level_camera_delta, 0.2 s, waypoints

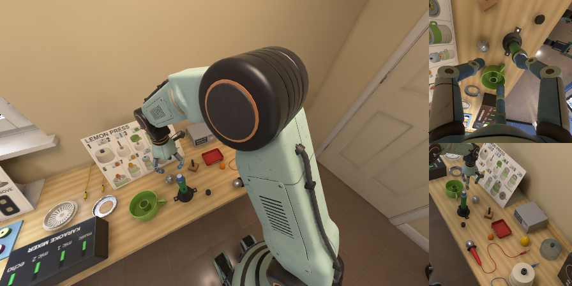R -190 507 357, 0 100 0, 30 0 -95, 63, tips 0 -40 147, 34 20 146, -34 20 147. Base. Camera 734, 0 72 69, 100 0 0

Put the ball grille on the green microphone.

R465511530500479500501t500500500i500500501m500500500 B500500500
